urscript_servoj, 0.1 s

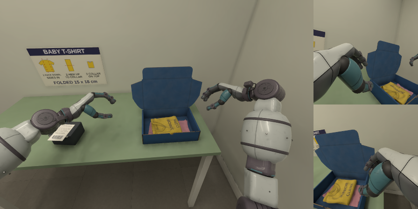R joints 60 14 21 101 50 -93 12, 793 -322 988, 14 66 -74, 99 -5 14, 55, tips 21 20 153, 30 96 154, 6 96 155. L joints 68 57 -46 102 117 -17 -11, 792 174 982, 22 -81 -54, -84 13 -53, 56, tips 21 -20 153, 30 -96 154, 6 -96 154. Torso joints 412. Base. Head -5 35. Camera 232 -8 1381, 82 -7 -57, -9 -100 0
servoj([1.0461, 0.2482, 0.3611, 1.7702, 0.8645, -1.6158, 0.2155]) # right
rq_move(137) # right
set_thumb([0.021, 0.020, 0.153]) # right
set_index([0.030, 0.096, 0.154]) # right
set_middle([0.006, 0.096, 0.155]) # right
servoj([1.1931, 1.0005, -0.7948, 1.7872, 2.0477, -0.2883, -0.1874]) # left
rq_move(135) # left
set_thumb([0.021, -0.020, 0.153]) # left
set_index([0.030, -0.096, 0.154]) # left
set_middle([0.006, -0.096, 0.154]) # left
set_torso([0.412])
set_base([0.000, 0.000, 0.0000])
set_head([-0.0880, 0.6092])

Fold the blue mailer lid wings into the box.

servoj([1.0181, 0.2182, 0.4249, 1.7725, 0.8913, -1.5608, 0.2581]) # right
rq_move(136) # right
set_index([0.030, 0.096, 0.155]) # right
servoj([1.2006, 0.9909, -0.8405, 1.7910, 2.0472, -0.1699, -0.0849]) # left
rq_move(134) # left
set_base([0.000, 0.000, -0.0001])
